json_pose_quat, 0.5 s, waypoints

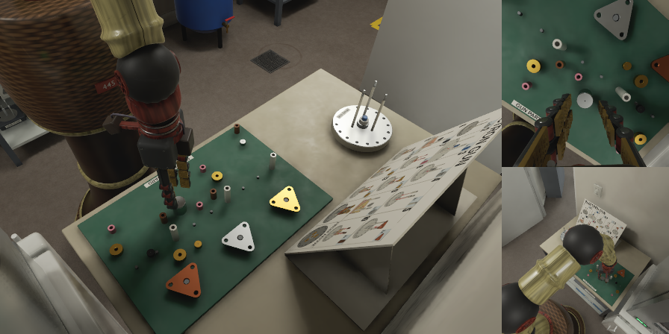R 544 -54 81, -1 0 -100, 65 -76 -1, 41. Base. Camera 935 -236 666, -45 44 -78, 68 73 2
{"arm": {"position": [0.544, -0.054, 0.081], "rotation": [0.001, -0.939, -0.343, 0.006], "gripper": 0.041}, "base": [0.000, 0.000, 0.000]}

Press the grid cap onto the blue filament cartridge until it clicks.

{"arm": {"position": [0.545, -0.052, 0.075], "rotation": [0.000, -0.939, -0.343, 0.003]}}
